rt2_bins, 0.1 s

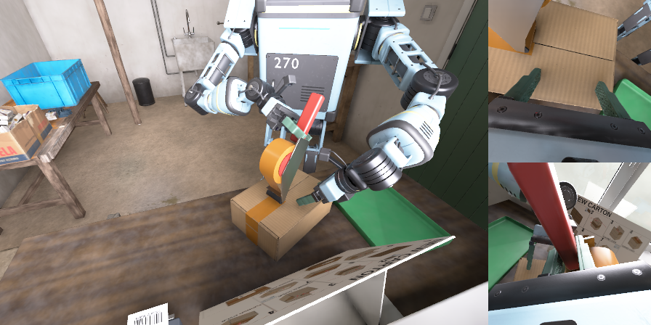R 496 66 289, 63 72 -27, 72 -43 54, 22. L 516 116 120, -32 -54 -78, -86 51 0, 93. Base. Camera 1029 84 586, -76 -26 -59, -31 95 -2

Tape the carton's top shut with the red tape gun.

0 118 134 126 125 123 128 254 128 128 128 128 128 128 40 128 128 128
